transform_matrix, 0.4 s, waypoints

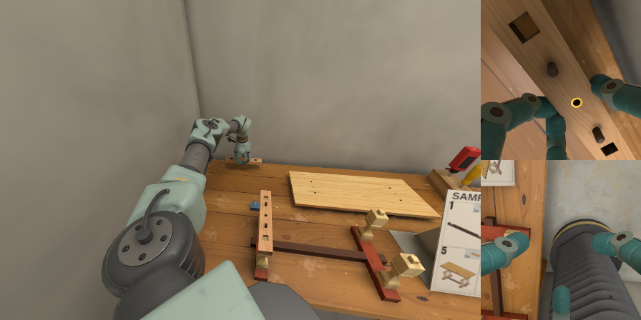R 516 -170 290, 6 0 -100, -91 -42 -6, 62, tips 0 -39 147, 33 19 146, -33 20 147. L 504 692 60, 10 12 -99, 66 74 16, 24, tips 0 36 146, 3 -10 142, -8 -10 141. Base. Head 56 34. Camera 75 76 585, 46 68 -57, 83 -56 0
right matrix: 0.418 -0.907 0.060 0.516 -0.908 -0.418 0.004 -0.170 0.022 -0.056 -0.998 0.290; gripper: 0.062; thumb: 0.000 -0.039 0.147; index: 0.033 0.019 0.146; middle: -0.033 0.020 0.147
left matrix: -0.748 0.655 0.104 0.504 0.663 0.739 0.119 0.692 0.001 0.158 -0.987 0.060; gripper: 0.024; thumb: 0.000 0.036 0.146; index: 0.003 -0.010 0.142; middle: -0.008 -0.010 0.141
base: 0.000 0.000 0.000
head: 0.979 0.601

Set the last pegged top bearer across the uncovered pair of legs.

right matrix: 0.417 -0.906 0.074 0.516 -0.909 -0.418 0.010 -0.171 0.022 -0.071 -0.997 0.290; index: 0.034 0.019 0.146; middle: -0.033 0.020 0.146
left matrix: -0.751 0.652 0.102 0.504 0.660 0.742 0.116 0.692 0.000 0.155 -0.988 0.082; gripper: 0.009; thumb: 0.000 0.008 0.135; index: -0.016 0.009 0.124; middle: 0.008 0.005 0.127
base: 0.000 0.000 -0.001
head: 0.978 0.601
